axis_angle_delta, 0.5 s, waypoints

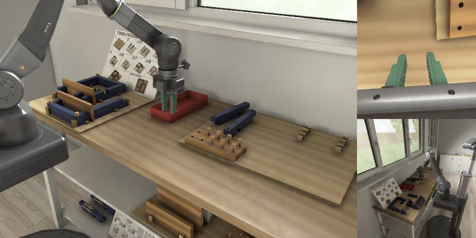R 495 -283 128, 0 0 -100, 0 -100 0, 30. Base. Camera -293 -989 609, 69 58 -44, 64 -77 0

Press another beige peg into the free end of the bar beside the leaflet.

position: 6.6 -13.6 -2.1; rotation: 0.74 -0.66 0.07 0.5
base: 0.0 0.0 0.0
